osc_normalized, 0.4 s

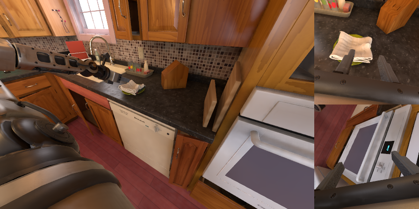R 341 -515 1230, 34 62 -71, 42 57 71, 110. L 449 591 1071, 84 11 -53, 8 -99 -8, 53. Head 39 36. Camera 108 55 1320, 63 51 -59, 63 -78 0

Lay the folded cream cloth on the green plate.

[0.000, 0.000, 0.000, 0.000, 0.000, 0.000, -1.00, -0.037, 0.032, 0.004, -0.091, -0.033, 0.036, 0.03, 0.000, 0.000]
